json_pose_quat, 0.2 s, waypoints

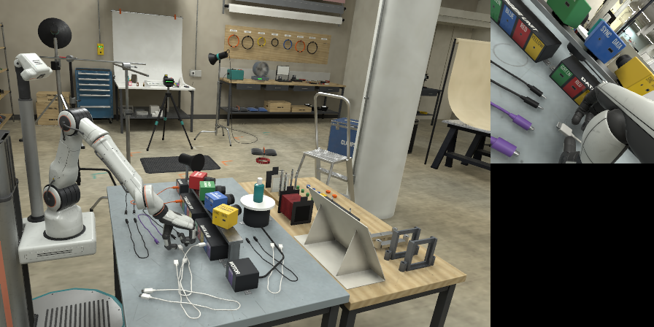R 511 -319 9, 7 -9 -99, 99 13 5, 14, tips 24 42 155, 25 92 157, 9 62 105, -14 57 94, -30 56 84. Base. Camera 191 -1634 836, 38 87 -31, 92 -38 8
{"arm": {"position": [0.511, -0.319, 0.009], "rotation": [0.056, 0.660, 0.749, -0.014], "gripper": 0.014, "thumb": [0.024, 0.042, 0.155], "index": [0.025, 0.092, 0.157], "middle": [0.009, 0.062, 0.105], "ring": [-0.014, 0.057, 0.094], "little": [-0.030, 0.056, 0.084]}, "base": [0.000, 0.000, 0.000]}

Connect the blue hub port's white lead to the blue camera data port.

{"arm": {"position": [0.512, -0.319, 0.000], "rotation": [0.056, 0.660, 0.749, -0.013], "index": [0.024, 0.091, 0.157], "ring": [-0.014, 0.057, 0.093], "little": [-0.030, 0.055, 0.084]}}
